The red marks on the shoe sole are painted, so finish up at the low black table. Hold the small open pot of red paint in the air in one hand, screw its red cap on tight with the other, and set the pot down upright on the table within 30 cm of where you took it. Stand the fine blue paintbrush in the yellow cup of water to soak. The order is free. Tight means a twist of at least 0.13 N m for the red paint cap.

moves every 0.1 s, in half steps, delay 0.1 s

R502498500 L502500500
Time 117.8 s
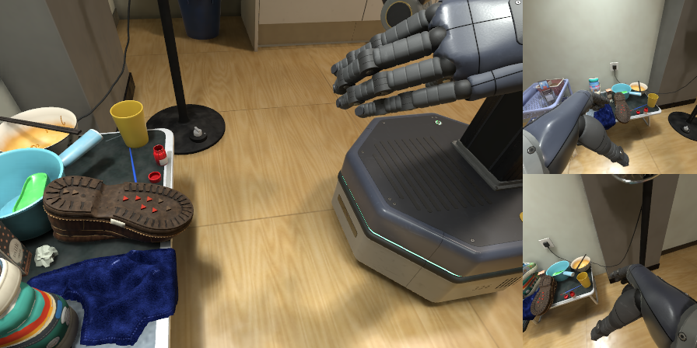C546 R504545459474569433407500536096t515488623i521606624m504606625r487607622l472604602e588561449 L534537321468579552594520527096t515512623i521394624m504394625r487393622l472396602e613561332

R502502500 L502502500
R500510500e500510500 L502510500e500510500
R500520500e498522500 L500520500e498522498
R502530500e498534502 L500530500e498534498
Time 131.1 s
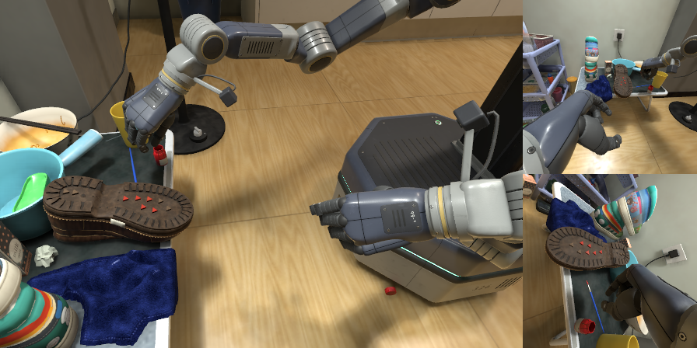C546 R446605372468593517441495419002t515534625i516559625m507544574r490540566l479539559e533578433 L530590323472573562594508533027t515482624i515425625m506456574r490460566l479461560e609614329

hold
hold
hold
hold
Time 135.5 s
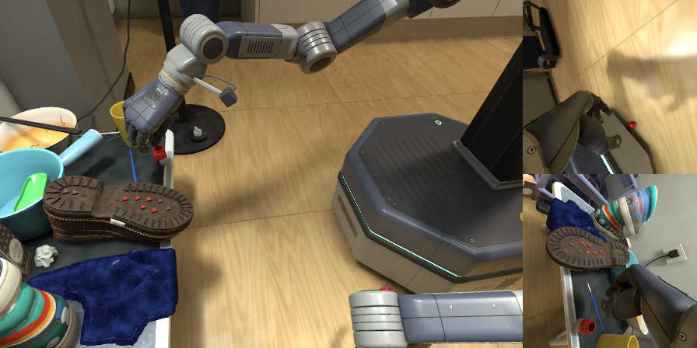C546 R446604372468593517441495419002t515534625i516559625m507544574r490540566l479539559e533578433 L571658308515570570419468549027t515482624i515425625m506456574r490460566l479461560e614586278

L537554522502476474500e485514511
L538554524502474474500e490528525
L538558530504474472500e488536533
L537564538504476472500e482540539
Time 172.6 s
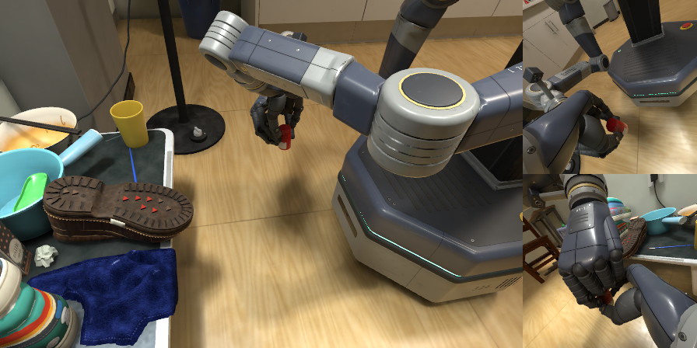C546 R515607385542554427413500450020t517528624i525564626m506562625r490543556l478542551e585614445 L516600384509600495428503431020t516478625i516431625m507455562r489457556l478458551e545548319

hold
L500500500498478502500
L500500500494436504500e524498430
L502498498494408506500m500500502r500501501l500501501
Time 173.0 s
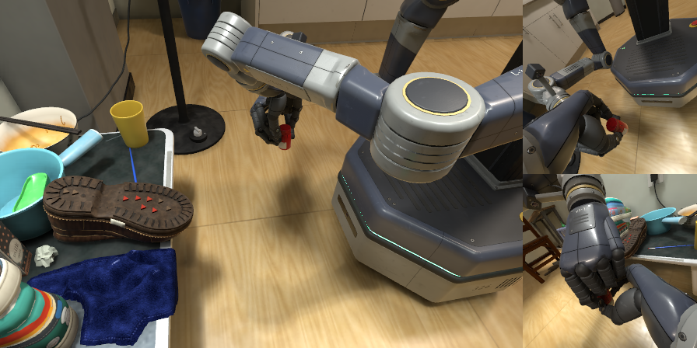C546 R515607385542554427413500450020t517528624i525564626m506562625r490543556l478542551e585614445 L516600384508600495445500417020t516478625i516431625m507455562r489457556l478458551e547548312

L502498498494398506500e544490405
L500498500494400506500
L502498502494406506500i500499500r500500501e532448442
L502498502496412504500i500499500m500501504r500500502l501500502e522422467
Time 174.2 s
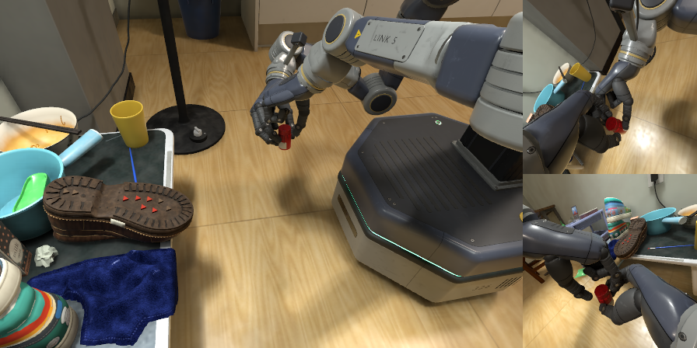C546 R515607385542554427413500450020t517528624i525564626m506562625r490543556l478542551e585614445 L516600384506600496590493456021t515478625i516428625m506457574r490459565l479462558e554526300

hold
Li499500500l500499501
Lt500495500i499504500
Lt500488500i500511500
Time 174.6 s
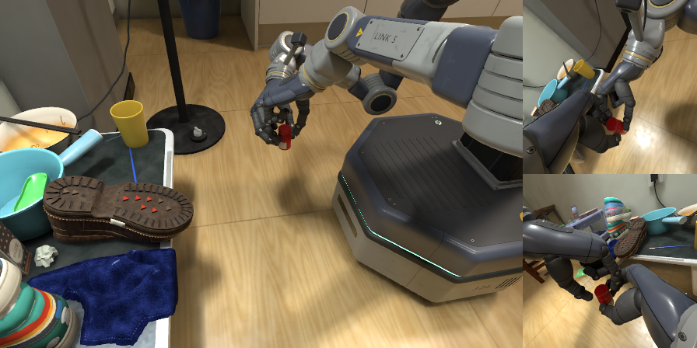C546 R515607385542554427413500450020t517528624i525564626m506562625r490543556l478542551e585614445 L516600384506600496590493457019t515477625i515429625m506457574r490460566l479461559e554526300

Li501512500
Lt500494499i500505499
Lt501488496i502511496m500500497r500500498l500500498
Lt502481493i503518493r500500497l501500497
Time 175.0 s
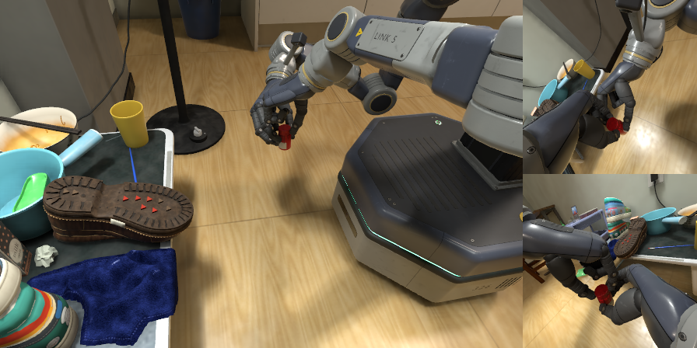C546 R515607385542554427413500450020t517528624i525564626m507562625r490543556l478542551e585614445 L516600384506600496590493457011t515471625i515435626m506457574r490460565l478461559e554526300

L502498500500504500500t502481493m500500497
L502498500502530498500t502480493i503520493m500500497r500500497l501499497
L502500500504558498500m500500497r500500497e518504471
L502500500506570498500t501481494m500500497l500500498
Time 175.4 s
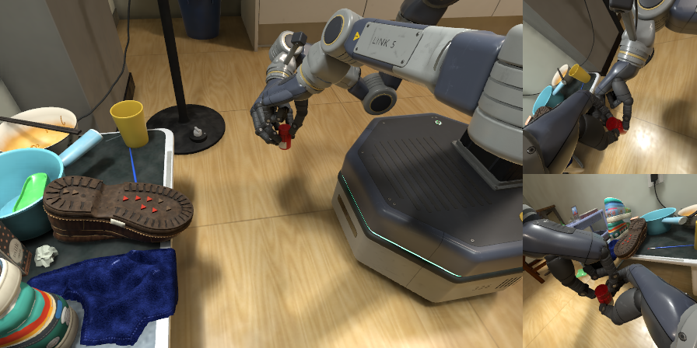C546 R515607385542554427413500450020t517528624i525564626m506562625r490543556l478542551e585614445 L516600384506600496579493439010t516470624i515435625m507457569r490460561l479460555e556526297

L502498500506570498500m500500497r500499497l500500498
L502498500506570498500
L502498500504576498500m500500497r500499497l500499498e498600496
L502498500504582498500
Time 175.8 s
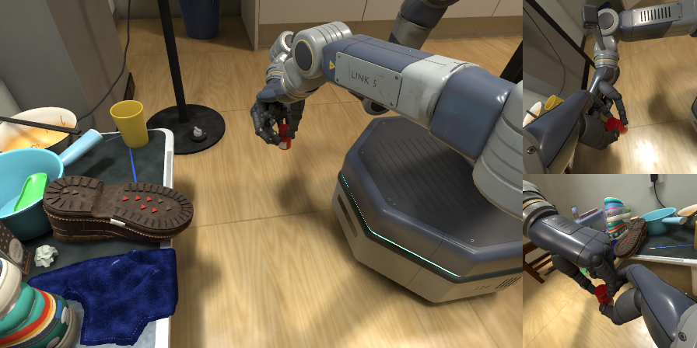C546 R515607385541554427413500450020t517528624i525564626m507562625r490543556l478542551e585614445 L516600384506600496536494407010t515470624i515435625m507457566r490459558l479460553e557541293

L502500500506588498500
L502498500506592498500m500499498r500499498l500499499
L502498500506584498500
L502498500506564498500
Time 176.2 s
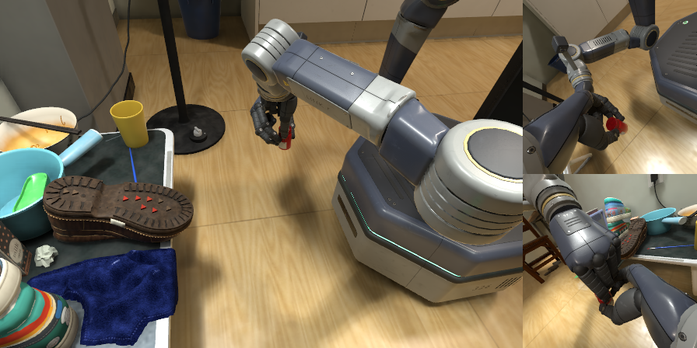C546 R515607385541554427413500450020t517528624i525564626m507562625r490543556l478542551e585614445 L516600383506600497473499404010t515470624i515435625m507456563r490458556l478458551e552552303

L502498500504546498500e479496541
L502498500502536498500
L502498500500528500500
L502498500500520500500
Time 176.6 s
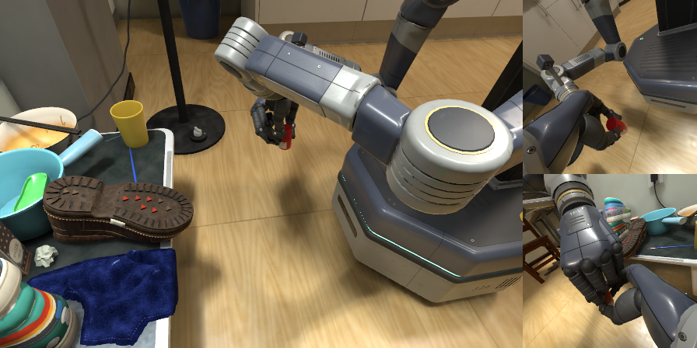C546 R515607385541554427413500450020t518528624i525564626m507562625r490543556l478542551e585614445 L516600383507600498447502415010t517471624i515435625m507456563r490458556l478458551e548551310

Rt502535486m499486494 L502498500500512500500
L500498500500508500500
hold
hold
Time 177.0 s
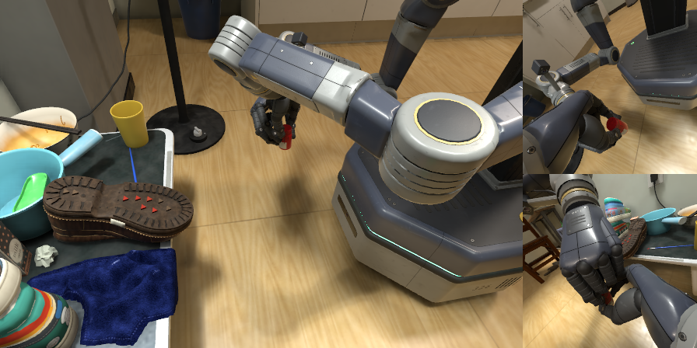C546 R515607385541554427413499451020t518527625i525563625m506561625r490543556l478542551e585614445 L516600384507600498441502419011t517471624i515435625m507456563r490458556l478458551e547551312

Rt502534486i496482493m500487494 L502498500t499485496i503515496r500499500
Lt500495499i501505499r500499500
Ri496483494m499488495 Lt500501500i500499500r500501500
Lt500502500i500498500r500501500
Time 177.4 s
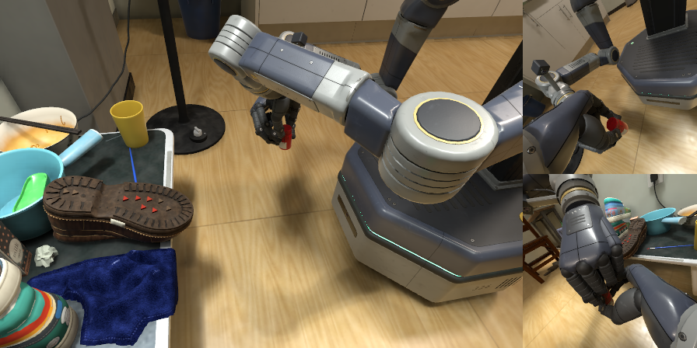C546 R515607385541554427413500451020t518527625i523563625m507561625r490543556l478542551e585614445 L516600384507600498441502419013t518472625i515434625m507456563r490457556l478458551e547551312

Lt500503500i500497500
Rt502535485m500487494 Lt500503500i500496500
Lt499504500m500501505r500500503l501502502
Lm500500506r500501504l500501503
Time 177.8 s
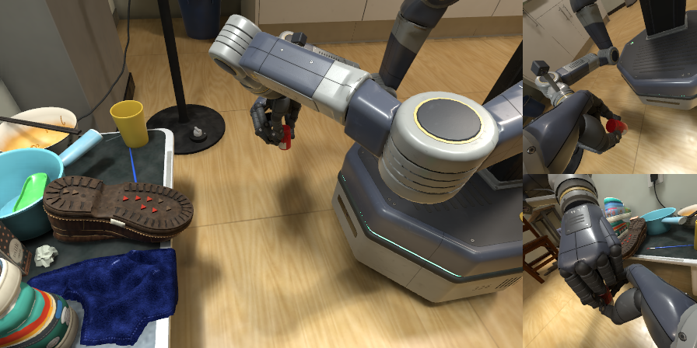C546 R515607385541554427413500450020t517528624i522564626m507562625r490543556l478542551e585614445 L516600384507600497441502419018t517476625i515430625m507456564r490458557l478459552e547551312

Lt498502500i500499500m500500507r500501507l500502506
Li500499500m500500506
L500500500500494500500m500500502r500501504l500500503
Rt501535485 L500500500496466502500i500499500m499500502r500500502l501500502
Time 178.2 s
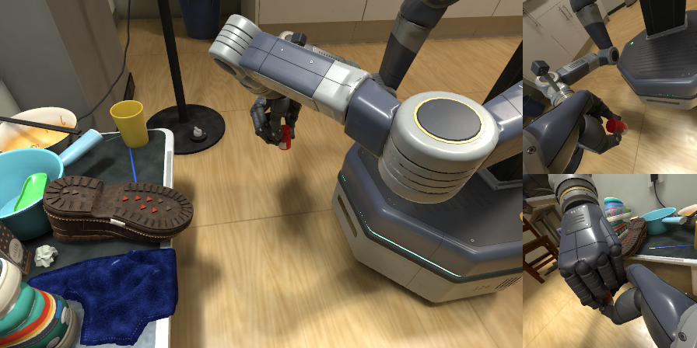C546 R515607385542554427413500450020t517528624i522564626m507562625r490543556l478542551e585614445 L516600384507600497442502418020t515478625i515430625m507456572r490460564l478461557e547551312

L502500500494436502500m499500502r500500502e526498440
L502498498494422502500i500498500
Rm499485493 L500498500494418504500m500500502l500500501
Rt502528490i499486496m499488495l500500499 L500498500494418504500e529474448
